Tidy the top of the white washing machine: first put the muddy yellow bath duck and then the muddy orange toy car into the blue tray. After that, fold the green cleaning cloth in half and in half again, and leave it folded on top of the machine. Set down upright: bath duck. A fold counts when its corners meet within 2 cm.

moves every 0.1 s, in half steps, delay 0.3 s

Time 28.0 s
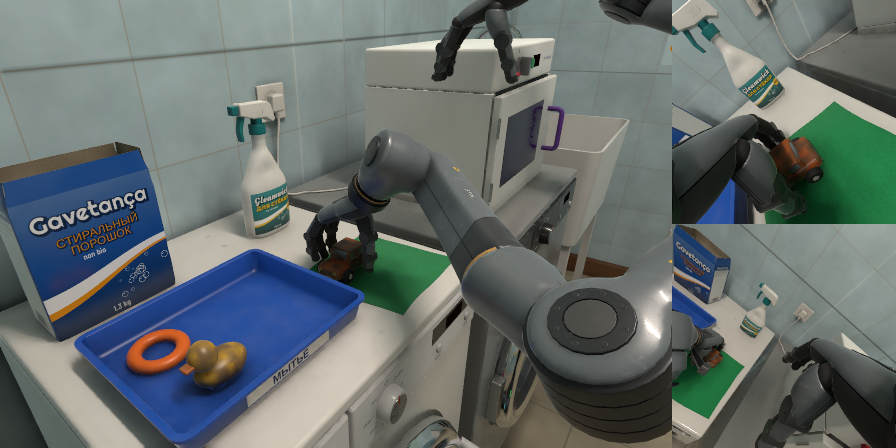C526 R557521426501600499422501563096t517487622i529606624m506607625r482607621e641493470 L504592408500600500575500433070t517497624i528410625m506410624r484410621e548557306

Lt500503500i499511500m500505500r500501500
Lt500501500i500501500m500500499r500501500
Lt500493499i500501499m500500499r500502499
Lt501484498i500503498m500502499
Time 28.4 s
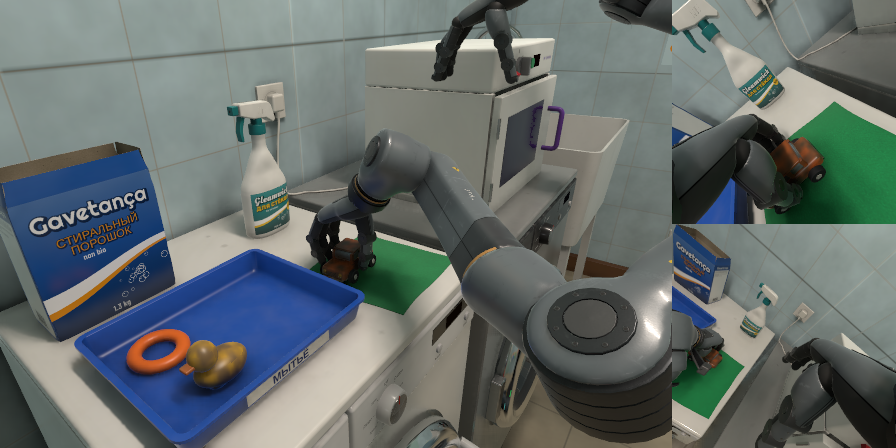C526 R557521426501600499422501563096t517487622i529606624m506607625r482607621e641493470 L504592408500600500575500433045t517487624i526423625m506426625r485423621e548556306

L500496500t501481497i499507498m500504499
L500472500t501484498
L498442499t501484498i499510499m500506499
L498416496
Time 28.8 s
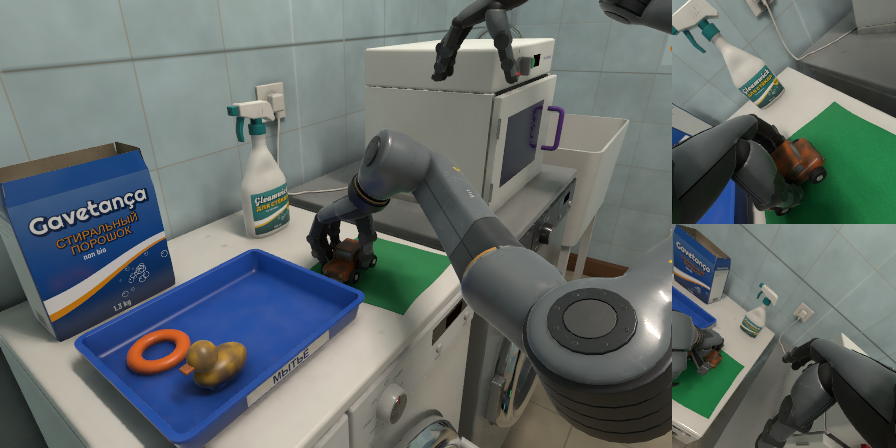C526 R557521426501600499422501563096t517487622i529606624m506607625r482607621e641493470 L504592408500600500575500433044t517486623i526425624m506427624r485424621e548556306

L494408491
L485428479
L478462472
L482484480
